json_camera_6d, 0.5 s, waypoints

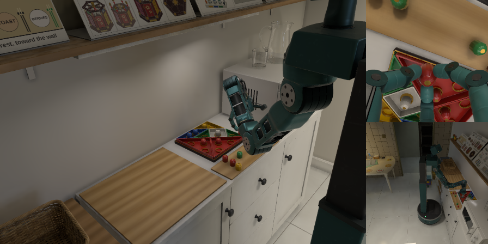R 268 30 1346, 4 88 47, -79 32 -53, 20, tips 0 -17 152, 16 9 152, -17 10 152. Base. Camera 1568, -4 -88 -47
{"arm": {"position": [0.268, 0.030, 1.346], "rotation": [0.612, 0.345, -0.712, -0.790, 0.316, -0.525], "gripper": 0.020, "thumb": [0.000, -0.017, 0.152], "index": [0.016, 0.009, 0.152], "middle": [-0.017, 0.010, 0.152]}, "base": [0.000, 0.000, 0.000]}

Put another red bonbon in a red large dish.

{"arm": {"position": [0.228, 0.051, 1.382], "rotation": [0.552, 0.369, -0.748, -0.833, 0.290, -0.471], "gripper": 0.006, "thumb": [0.000, -0.009, 0.148], "index": [0.006, 0.004, 0.147], "middle": [-0.006, 0.003, 0.147]}, "base": [0.000, 0.000, 0.001]}
